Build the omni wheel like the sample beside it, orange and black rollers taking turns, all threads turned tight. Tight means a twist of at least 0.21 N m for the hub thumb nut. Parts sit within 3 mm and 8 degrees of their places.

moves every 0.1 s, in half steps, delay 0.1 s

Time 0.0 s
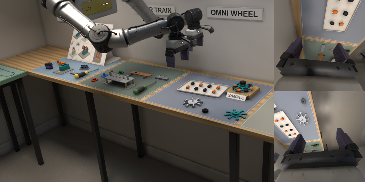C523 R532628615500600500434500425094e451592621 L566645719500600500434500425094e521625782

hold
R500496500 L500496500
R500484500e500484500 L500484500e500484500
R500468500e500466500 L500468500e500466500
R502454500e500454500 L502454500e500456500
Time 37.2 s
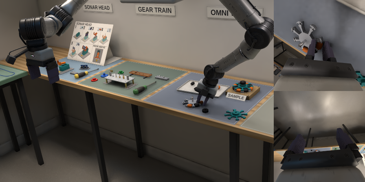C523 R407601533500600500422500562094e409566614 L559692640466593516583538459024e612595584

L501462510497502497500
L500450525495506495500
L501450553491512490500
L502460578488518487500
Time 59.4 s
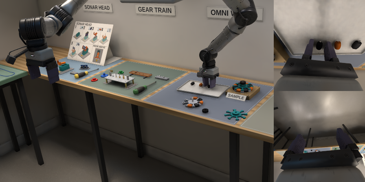C523 R407601533500600500422500562094e409566614 L579691687500600500434500575034e613585644

L500500500500500500479
hold
hold
hold
hold
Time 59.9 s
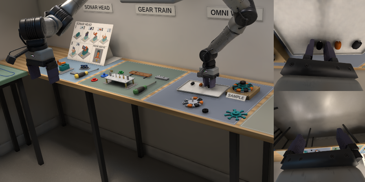C523 R407601533500600500422500562094e409566614 L579691687500600500434500575022e613585644

hold
hold
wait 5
L500490500
L500478498498502499500
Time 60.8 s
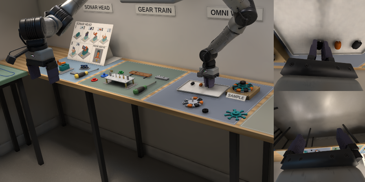C523 R407601533500600500422500562094e409566614 L579691687500600500434500575017e614584644

L493460489493508498500
L480448478486514495500
L456452458482520492500
L435464440479522491500e493510498
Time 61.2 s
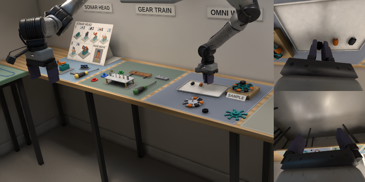C523 R407601533500600500422500562094e409566614 L577684685502600495438505579017e617581644

L423480425479524489500
L422490423478524487500
L421496425478524487500
L423500427478522487500
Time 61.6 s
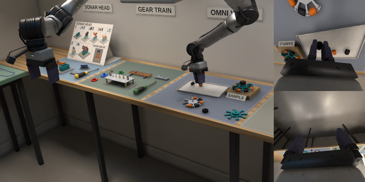C523 R407601533500600500422500562094e409566614 L560678669508597477456524587017e611586644

L432504435482518488500
L445508448487514491500
L467514469493508496500e472526489
L486520487
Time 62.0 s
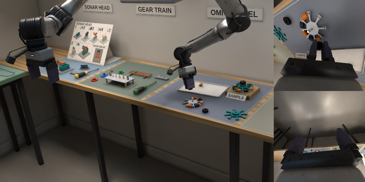C523 R407601533500600500422500562094e409566614 L548679657512593466469536588017e605592644

L497514497
hold
hold
hold
hold
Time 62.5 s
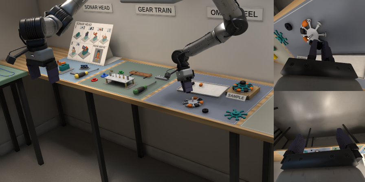C523 R407601533500600500422500562094e409566614 L546682655512593465470537588017e603594642

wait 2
L500508500
L500518502
L500532500
L500540500
L500534500
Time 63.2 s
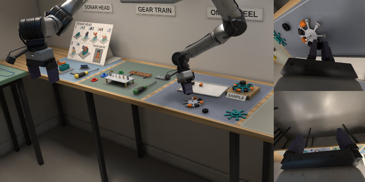C523 R407601533500600500422500562094e409566614 L546687655512593464470538588017e599596642

L500524500
L500516500
L500512500
hold
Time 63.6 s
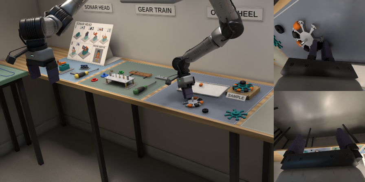C523 R407601533500600500422500562094e409566614 L546691655512593465470537588017e597598642

L500502500
hold
hold
hold
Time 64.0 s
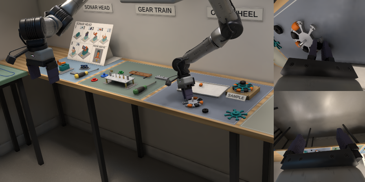C523 R407601533500600500422500562094e409566614 L546692655512593465470537588017e597598642

hold
L500500500500500500510
L500500500500500500507
hold
hold
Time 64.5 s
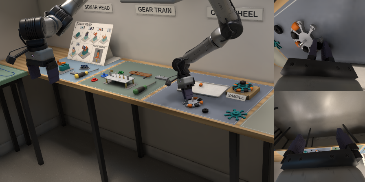C523 R407601533500600500422500562094e409566614 L546692655512593465470537588018e597598642

hold
hold
L500496500
L500486500
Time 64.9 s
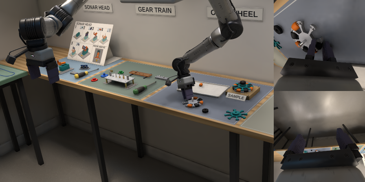C523 R407601533500600500422500562094e409566614 L546692655512593465470537588024e597598642

L503472505500498500510
L507456513503494503500
L515452525506488507500
L524460537509480510500
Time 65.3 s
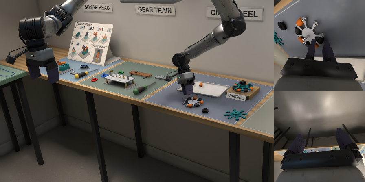C523 R407601533500600500422500562094e409566614 L548684658511594467465535587027e602593643

L527472549509474512500
L530480554510470514500
L531486558512470513500e524474512
L534492559514470513500
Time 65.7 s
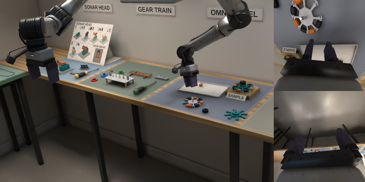C523 R407601533500600500422500562094e409566614 L554679669508597477445524580034e608587647

L533496557513470511500
L534498559513470509500
L534498559513470509500
L533500557515470509500
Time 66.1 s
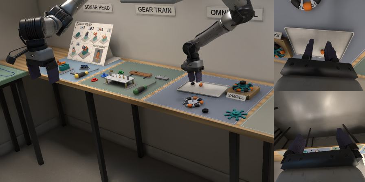C523 R407601533500600500422500562094e409566614 L560678680505599486429513569034e611583650

L533500557515470509500
L531502556514470507500
L525506547512474505500
L516510531509482504500
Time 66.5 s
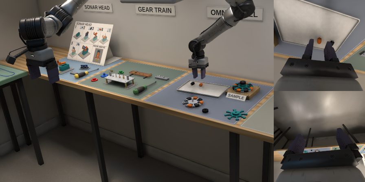C523 R407601533500600500422500562094e409566614 L567679692501600497415503552034e613578653

L508510514
L503506503502498500500
hold
hold
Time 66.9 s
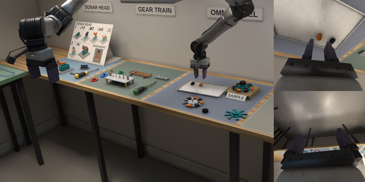C523 R407601533500600500422500562094e409566614 L569680695500600500412500547034e612578654

hold
hold
L500510500
L500524498
L498540499e478528493
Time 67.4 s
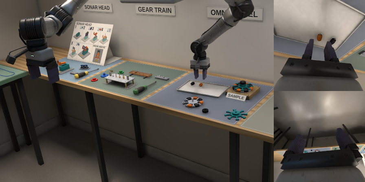C523 R407601533500600500422500562094e409566614 L569682695500600500412500547034e612578654

L500548500e471532493
L500542500
L500526500
L500512500
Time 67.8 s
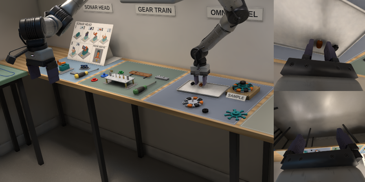C523 R407601533500600500422500562094e409566614 L569691695500600500412500547034e606585654

L500504500
hold
L500500500500498500478
hold
hold
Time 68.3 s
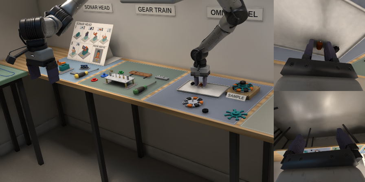C523 R407601533500600500422500562094e409566614 L569691695500600500412500547034e605585654

hold
hold
hold
hold
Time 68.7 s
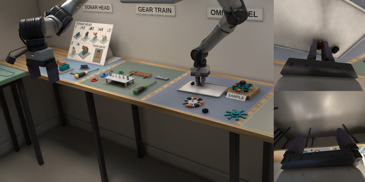C523 R407601533500600500422500562094e409566614 L569691695500600500411500546017e605585654

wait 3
L500490500
L500478498
L496462491499500496500
L488450478496500493500
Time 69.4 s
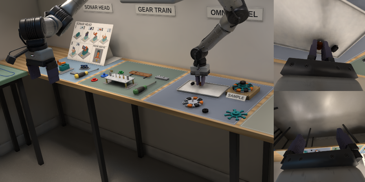C523 R407601533500600500422500562094e409566614 L568688694501600500411501546017e608582654

L472452454493500489500
L455464431492500484500e505498497
L446480417489498480500e486514495
L445490413488498478500e473524499
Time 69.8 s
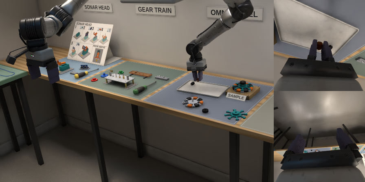C523 R407601533500600500422500562094e409566614 L561679683510599496412511546017e610581653

L446496413488498478500e465530501
L445498413488498478500
L445500415489498480500
L446500417492500484500
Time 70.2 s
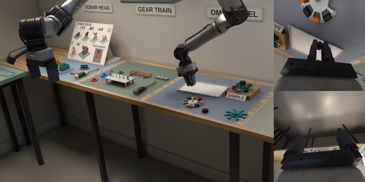C523 R407601533500600500422500562094e409566614 L551678667524596489414527543017e604586654

L452504426493500489500
L462508442496500493500
L477514467497500497500
L490518484498500499500
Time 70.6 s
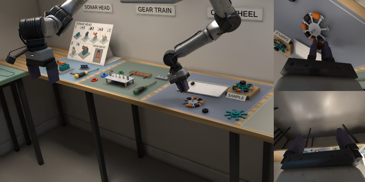C523 R407601533500600500422500562094e409566614 L541679652533593484417536541017e595593652

L500514498
hold
hold
hold
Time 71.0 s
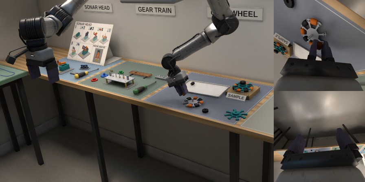C523 R407601533500600500422500562094e409566614 L540682650534593483417537541017e593595651

L500500500
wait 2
L500508500e498506492
L500518500
L500530498
L498538500
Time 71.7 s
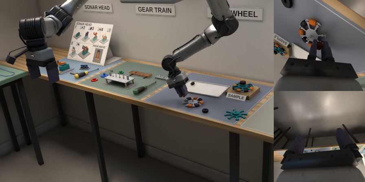C523 R407601533500600500422500562094e409566614 L540685650534593483417538541017e592596650

L498536500
L500526500
L502516500
L500512498
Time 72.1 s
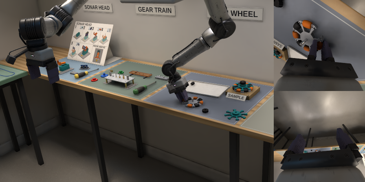C523 R407601533500600500422500562094e409566614 L540691650534593483417538541017e589598649

hold
L500502500
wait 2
L500500500500500500510
L500500500500500500507
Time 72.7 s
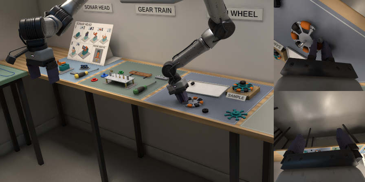C523 R407601533500600500422500562094e409566614 L540692649533593483417537541017e588599648

hold
hold
L500494500
L500484500
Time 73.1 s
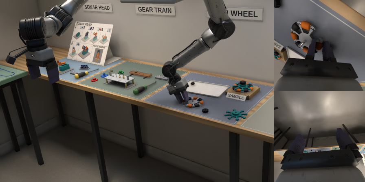C523 R407601533500600500422500562094e409566614 L540692649534593483417537541024e588598648

L502470508502500500510
L506454517502502501500
L514448538503506505500
L525454566506508509500e545464515
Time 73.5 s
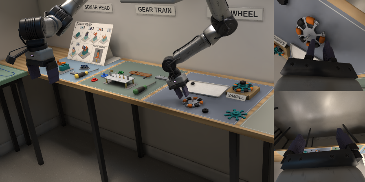C523 R407601533500600500422500562094e409566614 L541684652532593484417536542031e591596650

L531468587511510512500
L533482595512514515500
L534492599513516517500
L536496598513516517500
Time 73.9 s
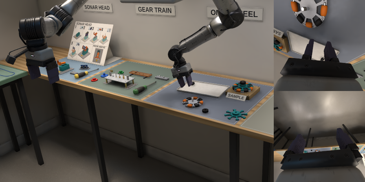C523 R407601533500600500422500562094e409566614 L548678673520597490419522553034e602587654

L536500598513514517500
L534500599511516518500e514486505
L530502591511516518500
L527502580510512516500
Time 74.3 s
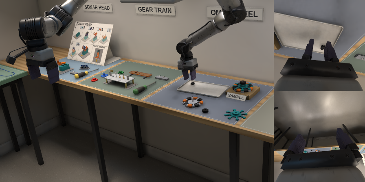C523 R407601533500600500422500562094e409566614 L554678691508600495423509563034e604584656

L521506559507510513500
L511510536504506507500
L504510515503504503500
L500506506
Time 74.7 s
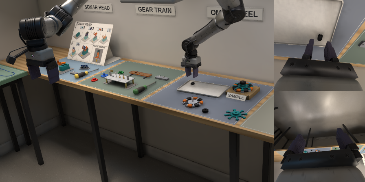C523 R407601533500600500422500562094e409566614 L558680702500600500427500568034e603583657

hold
hold
hold
hold
L500510500500502500500
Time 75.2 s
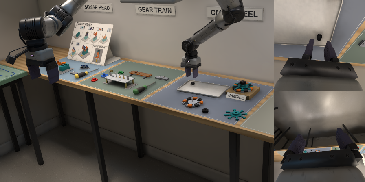C523 R407601533500600500422500562094e409566614 L558680703500600500427500568034e603583657

L500522500500504500500
L498540499
L500550498500502500500
L500542500
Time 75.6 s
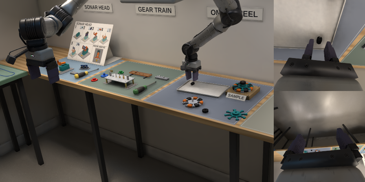C523 R407601533500600500422500562094e409566614 L558688702500600500428500570034e598587657

L500526500
L502512500
hold
hold
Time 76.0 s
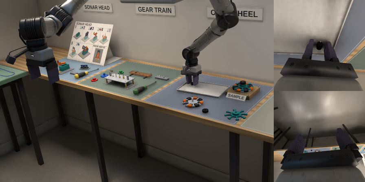C523 R407601533500600500422500562094e409566614 L558691702500600500428500570034e596589656

L500500500500500500479
hold
hold
L498500500
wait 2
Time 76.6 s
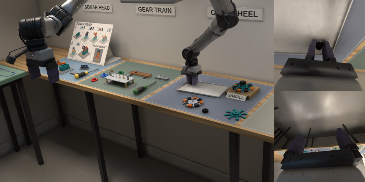C523 R407601533500600500422500562094e409566614 L558691702500600500428500570018e596589656

hold
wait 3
L500490500500502500500
L500478500500504500500
L501468498501512498500
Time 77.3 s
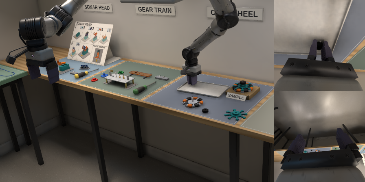C523 R407601533500600500422500562094e409566614 L558691702500600500429500570017e596589657

L500464494501522496500
L496466485503530495500e524496481
L492472477503534495500e521504476
L492480467503536495500
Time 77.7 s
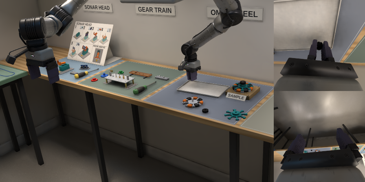C523 R407601533500600500422500562094e409566614 L558683701503600501440501580017e601586655

L491484465505536495500
L489488464505536495500
L488492462505536495500
L488494462505536495500
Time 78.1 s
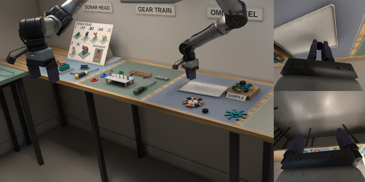C523 R407601533500600500422500562094e409566614 L555679693508600503466499594017e605589647

L488494462505536495500
L488496462505536495500
L488498462505534495500
L488500462507534494500
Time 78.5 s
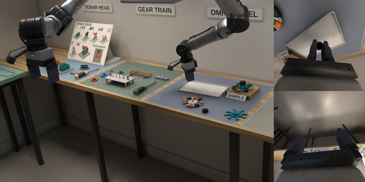C523 R407601533500600500422500562094e409566614 L553678685513599504492497600017e605593641

L488500462507536496500
L488500462507536496500
L490500461507534496500e489524455
L488500462509534496500e487524456
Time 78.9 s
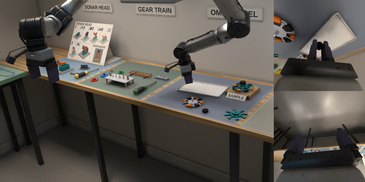C523 R407601533500600500422500562094e409566614 L550678676517598506518491598017e604598632

L488500460509536496500
L488500462509536496500
L488500462509534496500
L488502462511534495500
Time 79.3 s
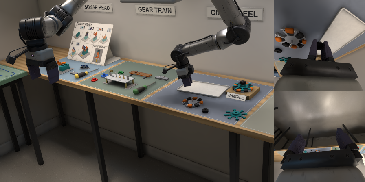C523 R407601533500600500422500562094e409566614 L548678669521597507539485591017e602601626

L488500462512534497500
L488500462512534497500
L488500462512534497500
L488500462512534497500
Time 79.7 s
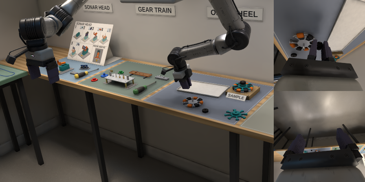C523 R407601533500600500422500562094e409566614 L546678661526596509560476576017e599605617

L488500462512534497500
L488500462512534497500
L488500462514532497500
L488500462514532497500
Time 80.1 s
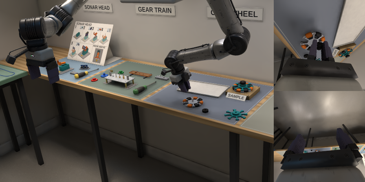C523 R407601533500600500422500562094e409566614 L543678652531594510578468554017e594608606

L488500462514532498500
L488504462512526499500
L489508464508518498500
L492514477504510499500
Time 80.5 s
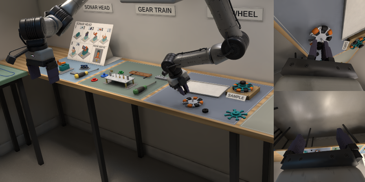C523 R407601533500600500422500562094e409566614 L540679644535593512587463533017e590609598

L497518488
L499514496
hold
hold
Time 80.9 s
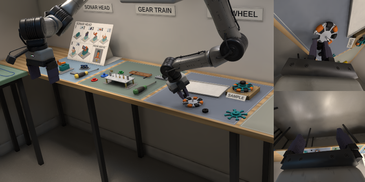C523 R407601533500600500422500562094e409566614 L540682641536593512588462530017e589610597

hold
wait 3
L500508502
L499518502
L499530502
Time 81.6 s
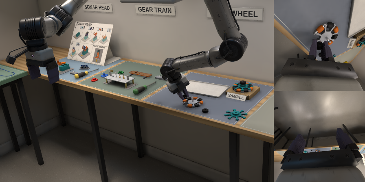C523 R407601533500600500422500562094e409566614 L539683642535593512588462530017e588610598

L500538500
L500536500
L500526500
L500516500
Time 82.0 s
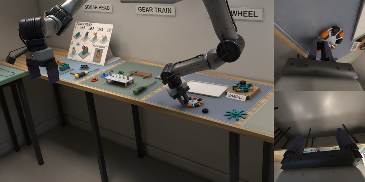C523 R407601533500600500422500562094e409566614 L539690642536593512588462530017e586611598

L500512500
hold
hold
hold
